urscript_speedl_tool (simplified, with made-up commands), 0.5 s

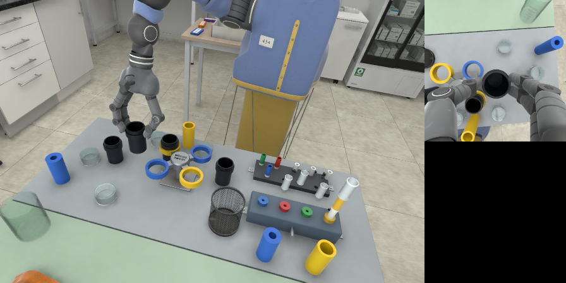R -178 472 600, -11 97 -23, -93 -1 37, 51, tips 0 -37 176, 15 36 178, -15 37 178. Base. Camera 1549, 6 64 76, 100 -9 0

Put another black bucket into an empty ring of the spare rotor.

speedl(in_tool([0.031, -0.139, 0.027, 0.03, 0.01, -0.09]), a=5)
rq_move(195)
set_thumb([0.000, 0.000, 0.000])
set_index([0.000, 0.000, 0.000])
set_middle([0.000, 0.000, 0.000])
set_base([0.000, 0.000, -0.002])
